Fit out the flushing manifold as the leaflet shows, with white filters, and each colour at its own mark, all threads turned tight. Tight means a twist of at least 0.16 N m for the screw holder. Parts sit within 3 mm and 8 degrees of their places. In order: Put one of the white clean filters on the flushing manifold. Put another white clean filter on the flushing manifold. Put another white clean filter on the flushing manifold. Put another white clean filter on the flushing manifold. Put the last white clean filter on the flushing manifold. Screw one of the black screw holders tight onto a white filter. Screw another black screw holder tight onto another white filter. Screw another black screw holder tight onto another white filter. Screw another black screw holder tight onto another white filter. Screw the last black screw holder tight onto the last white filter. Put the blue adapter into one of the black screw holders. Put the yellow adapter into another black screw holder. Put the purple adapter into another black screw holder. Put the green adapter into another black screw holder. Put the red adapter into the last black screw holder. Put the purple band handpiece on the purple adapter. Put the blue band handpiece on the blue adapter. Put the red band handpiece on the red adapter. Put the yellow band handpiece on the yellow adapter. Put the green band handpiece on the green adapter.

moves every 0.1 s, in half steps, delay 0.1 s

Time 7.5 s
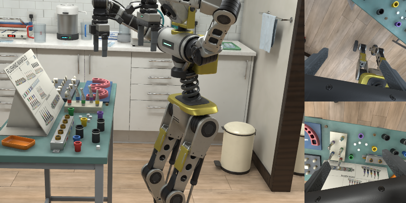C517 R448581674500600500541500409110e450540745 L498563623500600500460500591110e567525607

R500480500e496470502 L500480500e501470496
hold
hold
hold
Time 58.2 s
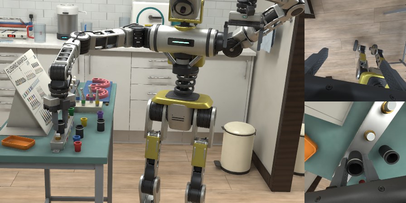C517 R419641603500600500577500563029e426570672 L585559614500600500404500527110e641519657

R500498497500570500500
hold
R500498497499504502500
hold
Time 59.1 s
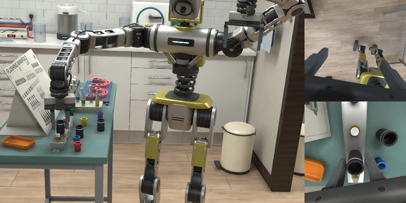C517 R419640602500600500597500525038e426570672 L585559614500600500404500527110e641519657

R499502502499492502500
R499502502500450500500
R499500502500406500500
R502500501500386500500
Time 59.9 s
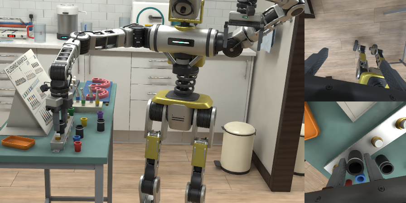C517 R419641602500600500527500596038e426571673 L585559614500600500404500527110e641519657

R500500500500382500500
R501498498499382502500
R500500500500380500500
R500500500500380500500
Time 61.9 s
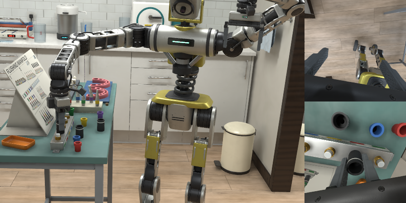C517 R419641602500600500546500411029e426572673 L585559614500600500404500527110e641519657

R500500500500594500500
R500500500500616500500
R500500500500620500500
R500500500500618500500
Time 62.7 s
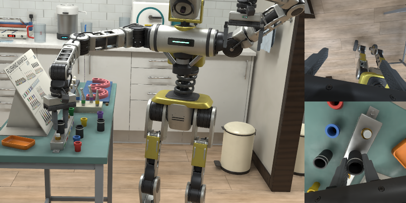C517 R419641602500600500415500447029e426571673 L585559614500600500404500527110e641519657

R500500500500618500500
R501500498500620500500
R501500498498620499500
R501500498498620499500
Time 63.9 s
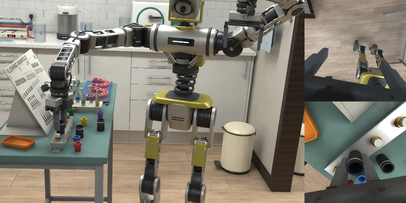C517 R419641602500600500552500586029e426570672 L585559614500600500404500527110e641519657

R500498500500612500500
R498498499500570500500
hold
R501498498499504502500
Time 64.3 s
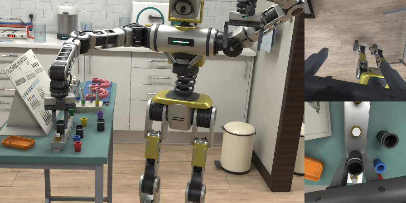C517 R419641602500600500596499528029e426570672 L585559614500600500404500527110e641519657

hold
hold
R498498499500500500510
R498498499500500500509
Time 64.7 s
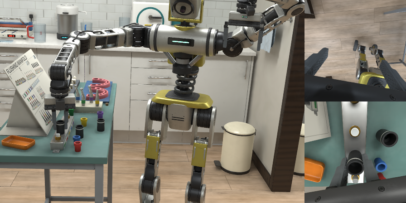C517 R419641602500600500597500526029e426570672 L585559614500600500404500527110e641519657

R500500500
hold
R499502502500492500500
R500500500500450500500
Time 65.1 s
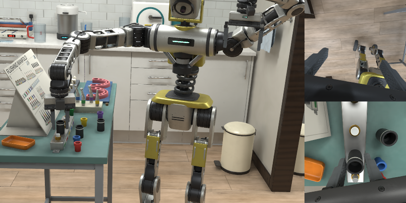C517 R419641602500600500597500526038e426570672 L585559614500600500404500527110e641519657

R500500500500406500500
R500500500500386500500
R500500500500382500500
R500500500499382502500
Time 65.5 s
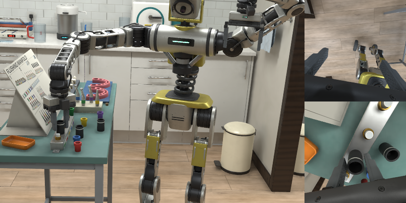C517 R419641602500600500566500575038e426570672 L585559614500600500404500527110e641519657

R500500500499382502500
R500500500500382500500e500498500
R500500500500382500500
R500500500500382500500
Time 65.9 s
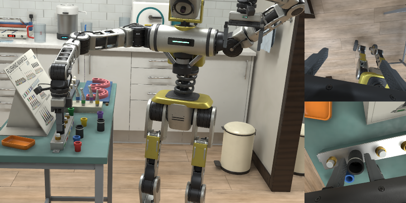C517 R419641602500600500484500599038e426571673 L585559614500600500404500527110e641519657

R500500500500382500500
R500500500500382500500
R500500500500382500500
R500500500500382500500
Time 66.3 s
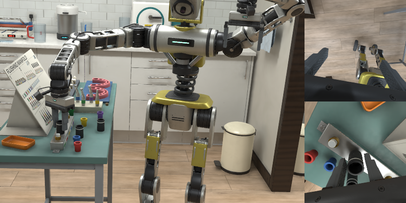C517 R419641602500600500413500550038e426571673 L585559614500600500404500527110e641519657

R500500500500382500500
R500500500500380500500e500496503
R500502500500380500500
R500500500500382500500
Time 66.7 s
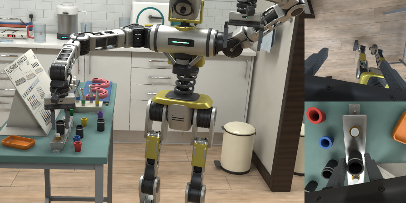C517 R419641602500600500407500464038e426572673 L585559614500600500404500527110e641519657

R500500500500390500462
R500500500500432500500
R498500499500476500500
hold
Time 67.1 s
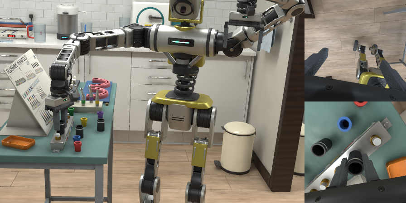C517 R420641602500600500455500411029e426572673 L585559614500600500404500527110e641519657

R498500499500508500500
R498500499500550500500
R498500499500594500500
R498500499500616500500
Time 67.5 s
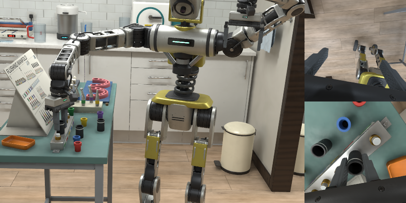C517 R420641602500600500444500417029e426572673 L585559614500600500404500527110e641519657

R500500500500620500500
R500500500500620500500e500492500
R500500500500618500500
R500500500500618500500
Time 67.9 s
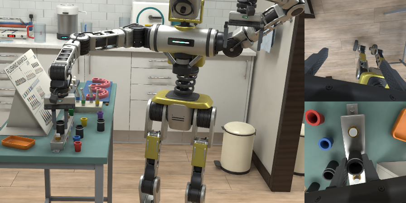C517 R419641602500600500400500491029e426571673 L585559614500600500404500527110e641519657

R500500500500618500500
R500500500500618500500
R500500500500618500500
R500500500500620500500
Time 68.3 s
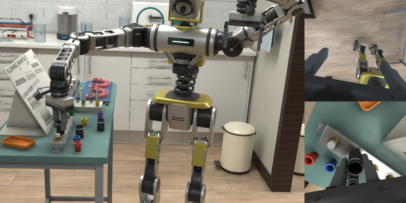C517 R419641602500600500430500571029e426571673 L585559614500600500404500527110e641519657

R500500500500620500500
R501500498500618500500e501492498
R501500498500618500500
R501500498500618500500
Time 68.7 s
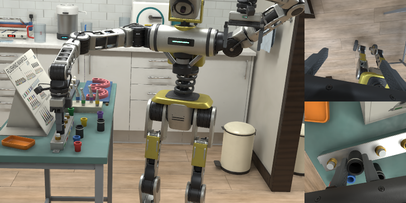C517 R419641602500600500511500599029e426570673 L585559614500600500404500527110e641519657

R501500498500616500500
R501500498500602500500
R501498498500586500500
R501498498500566500500
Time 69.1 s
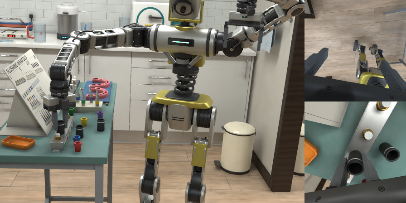C517 R419641603500600500581500559029e426570673 L585559614500600500404500527110e641519657

R501498498500546500500
R500500500500524500500
R500500500500508500500
hold
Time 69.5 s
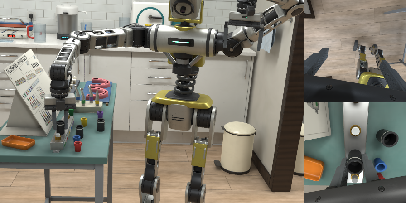C517 R419641602500600500596500528029e426570672 L585559614500600500404500527110e641519657

hold
R499500502500504500511
hold
hold
hold
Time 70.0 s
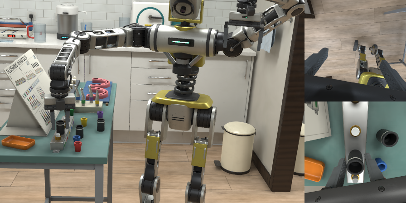C517 R419641602500600500596500527040e426570672 L585559614500600500404500527110e641519657

hold
hold
R500476500
R502452501500498500500
R508448507500488500500
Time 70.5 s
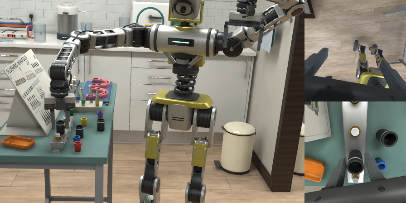C517 R419639602500600500597500526040e426569673 L585559614500600500404500527110e641519657

R518458516500474500503
R532470531500448500500
R548482545500422500500e474482541
R557492553500410500500e476484543
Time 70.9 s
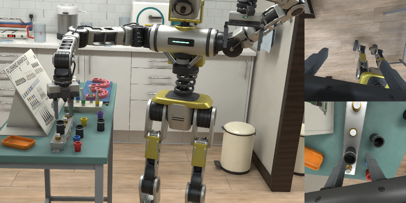C517 R423630606500600500589500546043e423564677 L585559614500600500404500527110e641519657

R559498557501408498500
R559504557501406498500
R560506556500404500500
R560512556500406500500
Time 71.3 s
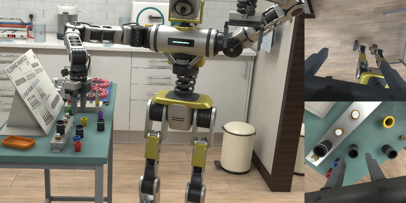C517 R436629618500600500538500592043e418562687 L585559614500600500404500527110e641519657

R560516556503408500500
R557522553503410500500
R550528546500420500500e495506512
R532534531500448500500e496504507
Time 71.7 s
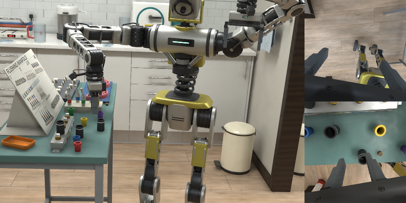C517 R449632629500600500469500595043e416564692 L585559614500600500404500527110e641519657

R514532515501478498500
R505522504501494498500
hold
hold
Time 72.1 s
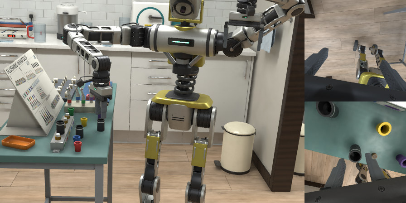C517 R454638634500600500447500585043e416565692 L585559614500600500404500527110e641519657

hold
R500518500
R500538500
R500544500
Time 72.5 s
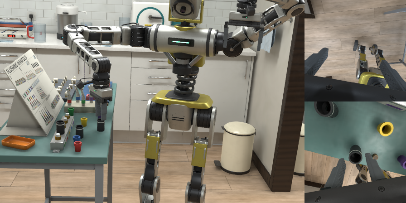C517 R454641634500600500447500585043e416566692 L585559614500600500404500527110e641519657

R500538500
R500528500
R500520500
hold
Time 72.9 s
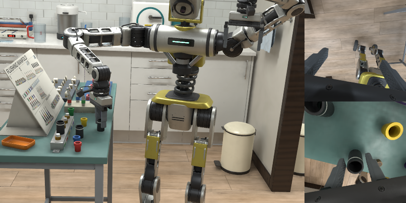C517 R454648634500600500447500585043e416569690 L585559614500600500404500527110e641519657

hold
hold
R500500500500500500460
R500500500500500500460
R500500500500500500462
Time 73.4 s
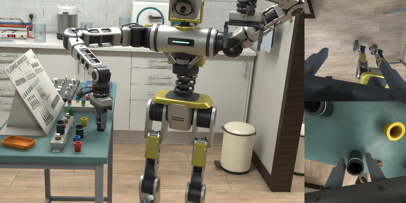C517 R454649634500600500447500585038e416570690 L585559614500600500404500527110e641519657

hold
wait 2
R496486499500484500500
R489472498500464500500
R480470498500440500500
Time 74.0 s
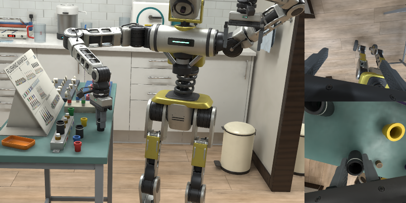C517 R454648634500600500443500582029e416569691 L585559614500600500404500527110e641519657

R474474499500420500500e492484515
R473476497500410500500e497486513
R471478496500408500500e495490514
R471482496500406500500e495492514
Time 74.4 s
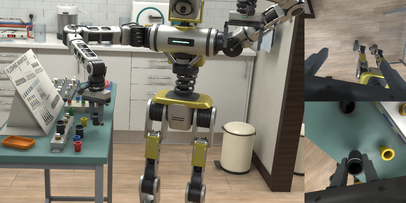C517 R449642633500600500409500540029e415566694 L585559614500600500404500527110e641519657

R471482496500406500500e495492514
R470484498500406500500e495496514
R471484496500406500500e497492513
R470486498500408500500
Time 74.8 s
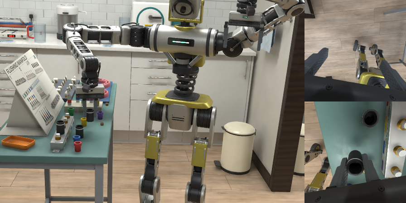C517 R442638633500600500404500472029e414565697 L585559614500600500404500527110e641519657

R471486496499408502500
R473486497499406502500
R471488496500406500500
R470490498502406501500
